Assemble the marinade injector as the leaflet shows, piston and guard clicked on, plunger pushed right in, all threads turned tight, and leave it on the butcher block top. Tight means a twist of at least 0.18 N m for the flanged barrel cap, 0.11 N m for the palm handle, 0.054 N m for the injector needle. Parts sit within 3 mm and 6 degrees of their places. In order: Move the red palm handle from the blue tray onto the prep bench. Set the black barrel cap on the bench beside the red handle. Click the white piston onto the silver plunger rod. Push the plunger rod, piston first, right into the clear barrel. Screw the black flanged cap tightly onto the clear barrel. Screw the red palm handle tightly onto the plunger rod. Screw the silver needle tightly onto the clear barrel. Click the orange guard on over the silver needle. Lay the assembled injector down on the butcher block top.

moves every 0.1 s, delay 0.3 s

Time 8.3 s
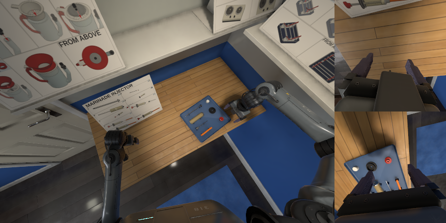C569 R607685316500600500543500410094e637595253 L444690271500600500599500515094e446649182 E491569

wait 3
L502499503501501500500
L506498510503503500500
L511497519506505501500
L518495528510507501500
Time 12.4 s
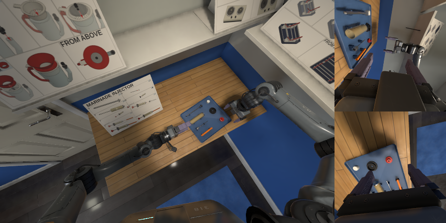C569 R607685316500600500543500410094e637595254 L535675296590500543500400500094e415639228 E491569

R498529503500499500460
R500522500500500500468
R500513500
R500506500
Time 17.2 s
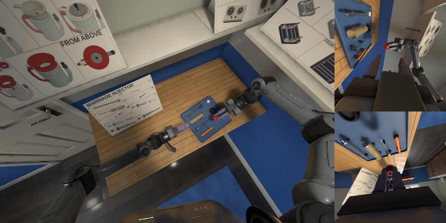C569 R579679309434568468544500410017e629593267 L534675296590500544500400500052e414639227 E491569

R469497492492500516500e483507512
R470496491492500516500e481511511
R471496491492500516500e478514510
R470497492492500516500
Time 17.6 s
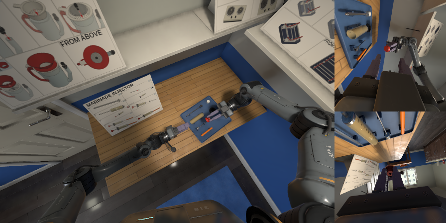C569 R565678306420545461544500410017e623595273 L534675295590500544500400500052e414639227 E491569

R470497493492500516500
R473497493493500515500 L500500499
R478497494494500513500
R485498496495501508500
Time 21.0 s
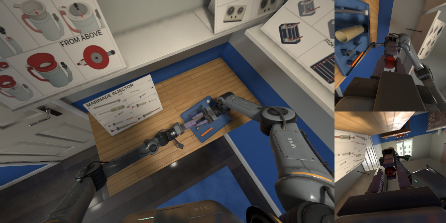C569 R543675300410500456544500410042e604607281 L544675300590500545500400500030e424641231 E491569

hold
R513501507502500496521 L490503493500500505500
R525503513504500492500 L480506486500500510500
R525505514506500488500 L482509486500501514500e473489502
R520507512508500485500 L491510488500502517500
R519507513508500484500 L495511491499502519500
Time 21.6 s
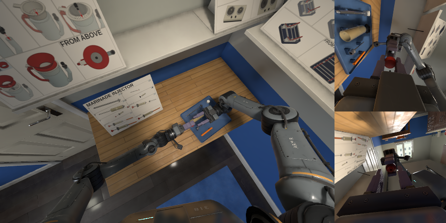C569 R547675302410505456544500410042e604605281 L541676298589505545506400500030e422641230 E491569

R519508512508500484500 L496512490499502519500
R517509513508500484500 L495513489499503519500
R517510514508500484500 L496512489499503519500
R517510514508500484500 L496512489499504519500
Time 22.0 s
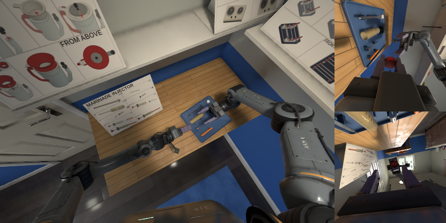C569 R556679307414529458544500410063e610599281 L536681293586528543531405500030e412636232 E491569

R518510514508500484500 L496512488498504519500e502492516
R518510515508500484500 L496512489498504518500e505492518
R518510515508500483500 L496512490498505518500
R518510515508500483500 L496513489497506518500
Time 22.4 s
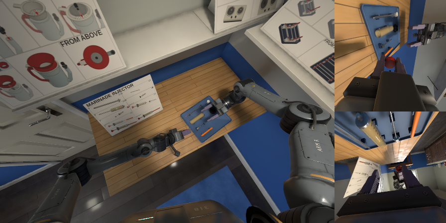C569 R564683313424554463544500410063e615595279 L534686288576553538557418499030e411633236 E491569

R518509515508500484500 L496513489497506518500
R518509515508500484500 L496513490497506518500
R518509515508500484500 L496513490496506518500
R519508515508500484500 L495513491496507518500e527496518
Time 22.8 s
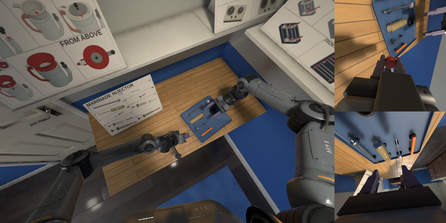C569 R572687320441575471544500410063e619592278 L532692283561573531577437496030e414630243 E491569

R519508515508500484500 L495513491495507517500e530496517
R518509515508500484500 L496514492495507517500e534497515
R518510514508500483500 L496514492494507517500
R518511514508500483500 L496514493494508517500
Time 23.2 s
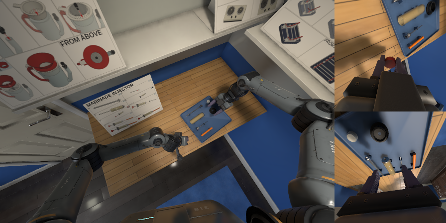C569 R580691327461590481544500410063e620589278 L530697279542588521591459490030e423629250 E491569

R516512514508500484500 L495514495494508517500
R512516509507500487500 L496514496493508517500
R506518505506500490500 L497514496493507516500
R504514502504500493500 L498518497495505511500
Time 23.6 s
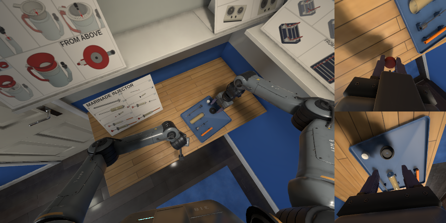C569 R588696333485599492544499410063e619588279 L528704276520597510597482481030e438628256 E491569

R502508501502500496500 L498522499497503506500
R500504500501500498500 L498518499
L500511500
L500506500
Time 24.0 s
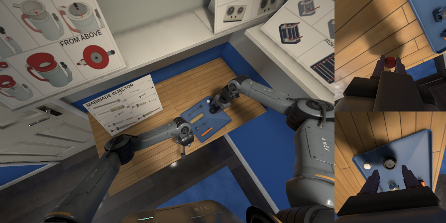C569 R591702335499600499544500410063e617590280 L527711275501600501596499473030e455625258 E491569

L501504500
hold
R500500500
L500500499
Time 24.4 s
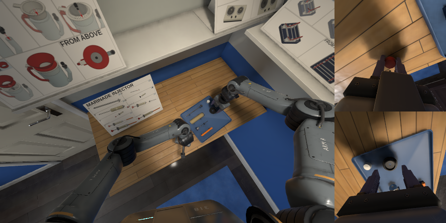C569 R591703335500600500544500410063e617591280 L527716275500600500596500473030e458626257 E491569

hold
hold
hold
R500516500 L500500500500500500522
R500532500
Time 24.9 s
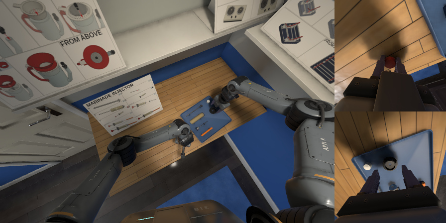C569 R591703335500600500544500410063e617591280 L527716275500600501596500473030e458626257 E491569

R499531499
R500520501
R501509501
R500503500
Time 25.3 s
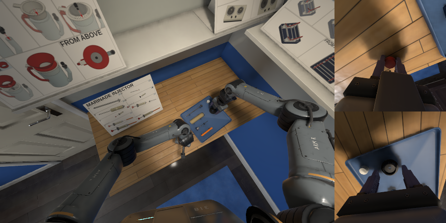C569 R591711335500600500544500410063e613595281 L527716274500600500596500473034e458626257 E491569

hold
R500500500500500500475
hold
hold
hold
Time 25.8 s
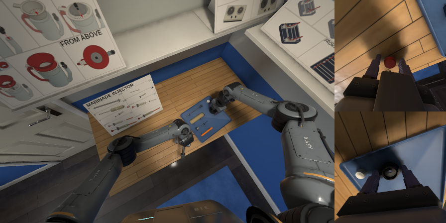C569 R591715335500600500544500410063e610598282 L527716275500600501596500473052e458626257 E491569

hold
hold
R500500500500500500495
hold
hold
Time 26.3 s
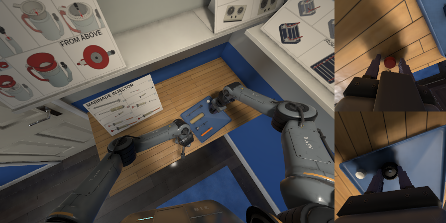C569 R591715335500600500544500410040e610598282 L527716275500600501596500473052e458626257 E491569

hold
R500481499499500502500 L500482501500499498500
R499463499497500505500 L501466501502498496520e485494508
R498461501495500510500 L503471504504496492500
R496468498493500515500 L503483503505493487500
R494471496492500517500 L502488502506492485500
R492471495491500516500 L504488504506493484500
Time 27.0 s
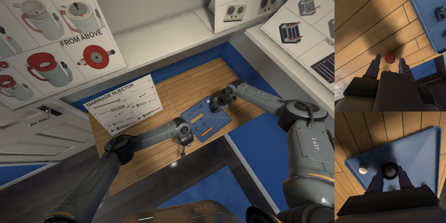C569 R591707335497600498544500410040e615594281 L527709275503600502597497474052e454625258 E491569

R488472493491500516500 L504488505505493484500
R485475489492500517500 L503488505505492484500
R482479486492500517500 L504488506505493483500
R478482484492500516500 L504489506504493483500
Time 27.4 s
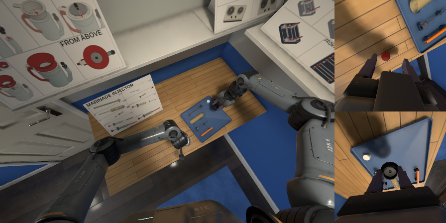C569 R588692333471595486544500410040e618588280 L529701277526596513596476484072e434628254 E491569

R475486483492499516500 L503489508504493483500e470501486
R476490481492499516500 L503489508504494483500e473500486
R475493481491500516500e495506501 L503488509504494482500e477502484
R474494482491500516500e494504502 L503488509503494482500
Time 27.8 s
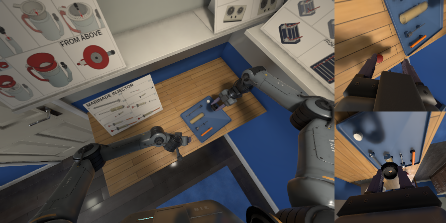C569 R580684328451584476544500410040e619588279 L530696279545587522590456492072e423630249 E491569

R475495482492500517500e494508501 L502489509503495482500
R475496481492500517500e492512500 L502489510503495482500
R475497480492500516500 L502489509502495482500
R476496482492500516500 L502489509502496482500
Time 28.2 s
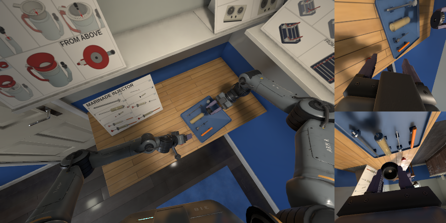C569 R569680320433566466544500410040e617590280 L532691283563571531576434497072e413630243 E491569

R476496482492500516500 L503489509502496482500
R476496482492500516500 L502489510501496482500
R477495482492500516500 L502489509501497482500
R477495482492500516500 L501488509501498482500
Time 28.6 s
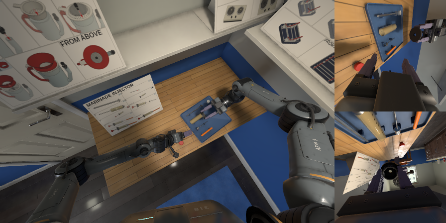C569 R558678312419542460544500410040e613596280 L533686287577551538555417499072e409632236 E491569

R479496484493500515500 L501488508501498482500
R482497486494500513500 L501488509501498482500
R489497491495500508500 L501489508501499483500e509506496
R494499495497500504500 L501491507500499485500
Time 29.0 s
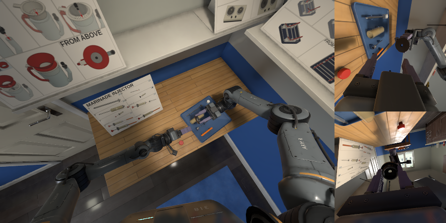C569 R548676304412516456544500410040e608603281 L533681291586528542530405500072e409636230 E491569

L501493505500500490500
R499500499500500501500 L500497502500500495500
hold
L501500500500500499500
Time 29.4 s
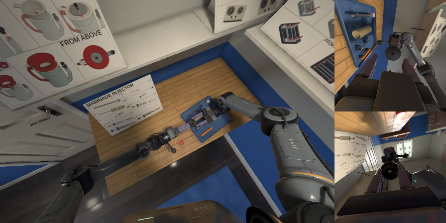C569 R542675299410501456544500410040e605607280 L534676295590505544505400500072e413639227 E491569

hold
hold
hold
L513500507
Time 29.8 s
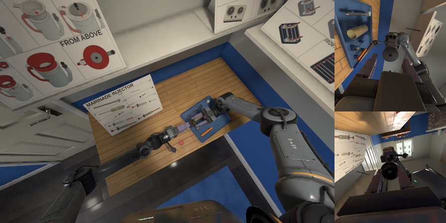C569 R542675299410500456544500410040e604607280 L534675295590500544500400500072e414639227 E491569

L526499513500499500500
L525498513
L515500508
L506501504
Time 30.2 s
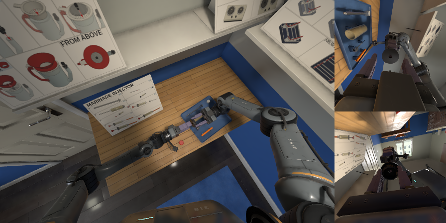C569 R542675299410500456544500410040e604607280 L538675297590500544500400500072e417640228 E491569

hold
hold
L500500500500500500460
L500500500500500500460
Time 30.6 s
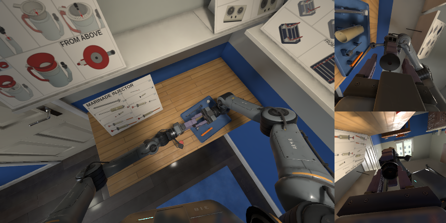C569 R542675299410500456544500410040e604607280 L544675300590500545500400500072e424641230 E491569

L500500500500500500460
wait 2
L500500500500500500460
L501500500500500500490
L501500500500500500490
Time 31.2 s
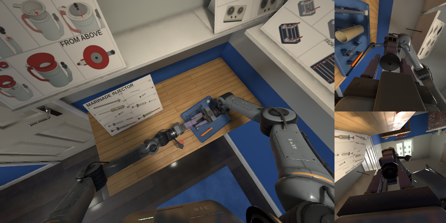C569 R542675299410500456544500410040e604607280 L544675300589500545500400500053e424641230 E491569

L500499500500500500490
hold
L500500500
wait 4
R500500500500500500522
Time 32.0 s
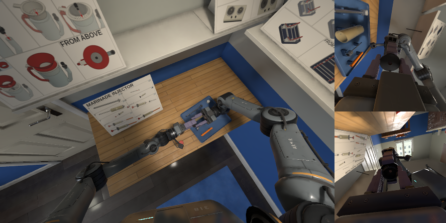C569 R542675299410500456544500410040e604607280 L544675300589500545500400500052e424641230 E491569

hold
hold
hold
hold
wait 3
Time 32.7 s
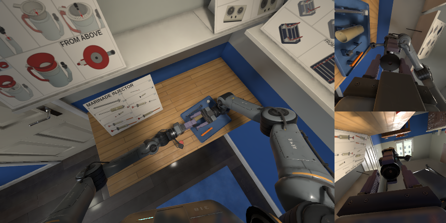C569 R542675299410500456544500410062e604607280 L544675300590500545500400500052e424641230 E491569

R514501507502500496484 L489502495500500505500
R527503515505500492500 L479505491501500510500e473491500
R527505518507500489500 L480509493501501514500
R521507518509500486500 L487510496501502517500
R518508519509500484500 L491511498501502518500
R516509520509500484500 L491512499501502518500
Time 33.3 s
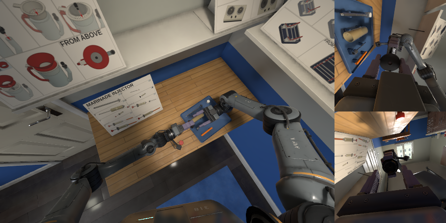C569 R549676303411509456544501410051e607602282 L538677298589509545510401499052e416638231 E491569

R514510522510499485500 L491512499501503518500
R514511522510499485500 L491512499500504518500
R513510523509499484500 L491512499500504518500e496487517
R514510523509499484500 L492513499500504518500e498487519
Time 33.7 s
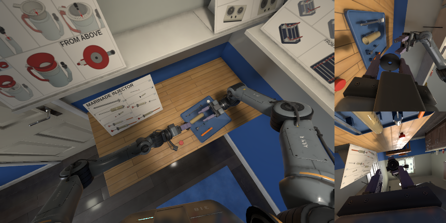C569 R556679311415533459545503411046e609598282 L534681297586529543533406497052e412635234 E491569

R514510524509499484500 L491512499500505518500
R514510523509499484500 L492512499499506518500
R514510523509499485500 L492512499499506518500
R514510523509499485500 L491513499499506518500
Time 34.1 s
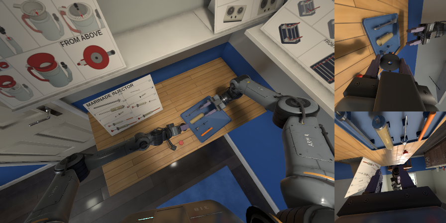C569 R563685322428560464547504412046e608593285 L530687297575554538560421493052e410628243 E491569

R515509523509499484500 L491513499498506517500
R515509524510499484500 L492512499498507517500
R515509524509499484500 L492512499498508517500
R515509523509498484500 L492512498497508517500e521488521
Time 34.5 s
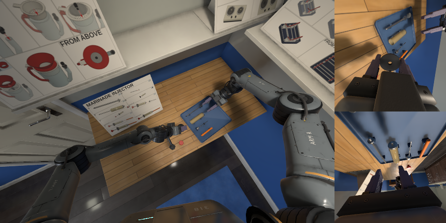C569 R569688331443577472550505413046e607590287 L526692296563571531577437488052e412625249 E491569

R515508524509498484500 L492512498496508517500e525488521
R516508524509499484500 L494512499496508516500e528491519
R515510522508499484500 L494513498496508516500e530492516
R514512521508499484500 L494512498496509516500
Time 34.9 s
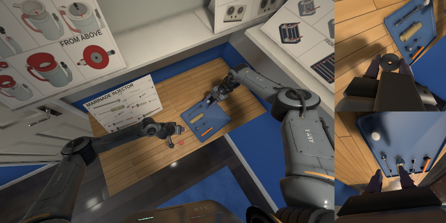C569 R575692341464592482553504415046e604588289 L523698295546586523588458480052e420621257 E491569

R510516516507499486500 L494512498495509516500
R506520508506499489500 L495512498494509515500
R503517503504499493500 L496512498494509515500
R502509502502499496500 L496512498494509514500
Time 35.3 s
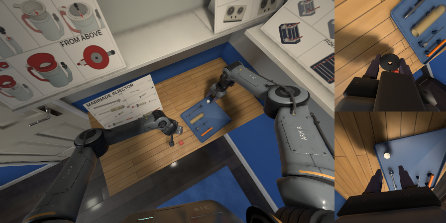C569 R582697352488599494555502416046e597588292 L520703295526596513593479470052e433617264 E491569

R501503502 L498517498496506510500
R501502500 L499521500498503505500
L499518499499501502500
L500511500
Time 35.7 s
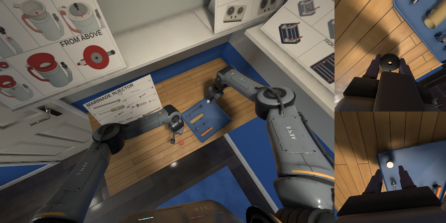C569 R584703354499600500556500417046e592592293 L518709294505600502591496458052e450614267 E491569

L500505500
L500502500
L500501500
L500501500
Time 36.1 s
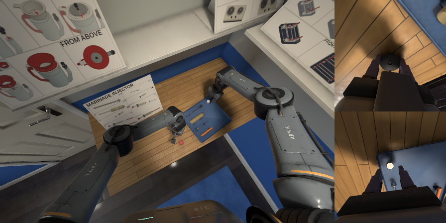C569 R584704354500600500556500417046e592592293 L517716294500600500590500456052e457616266 E491569

hold
hold
L500500500500500500519
hold
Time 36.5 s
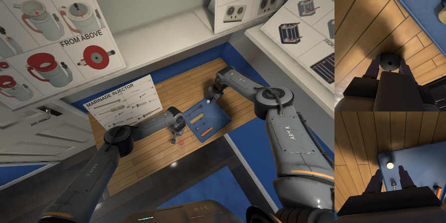C569 R584704354500600500556500417046e592592293 L517717294500600500590500456052e457616265 E491569

hold
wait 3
L500497500
L500481501501501499500
L501464502501504498460e482487512
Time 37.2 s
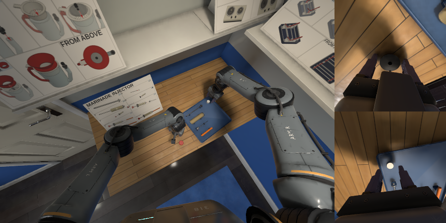C569 R584704354500600500556500417046e592592292 L517717294500600500590500456071e457616265 E491569

L503459505503508496460e479483514
L507462509505511494460
L512472518505513494500
L519483527506513494467
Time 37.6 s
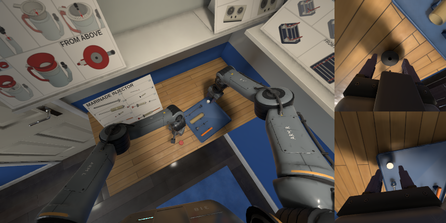C569 R584704354500600500556500417046e592592292 L518709294502600501588499453071e453613268 E491569

L524491532507513493500
L523496534507513493500
L523500535507513494500
L523503534508513495500
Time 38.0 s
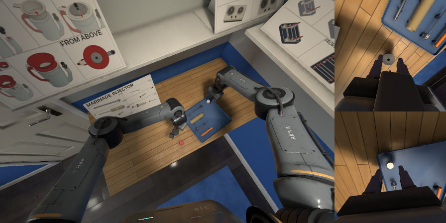C569 R584703354500600500556500417046e592592292 L523696302512599508578496437034e449607272 E491569

L517511525507511496500
L510518516506508496500
L505517508504505497500
L503510504
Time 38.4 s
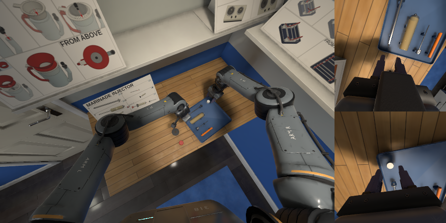C569 R584703354500600500556500417046e592592292 L533696317523596515563497423030e456604273 E491569

L501505502501501500500
hold
L500500500
hold
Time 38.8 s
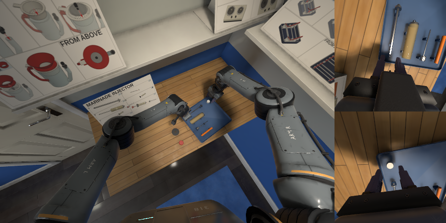C569 R584703354500600500556500417046e592592292 L537702322528594518556499417030e461606271 E491569

hold
R500517500 L505516504
R500532500 L509531507
R499532498 L508528504
R500520501 L504515504
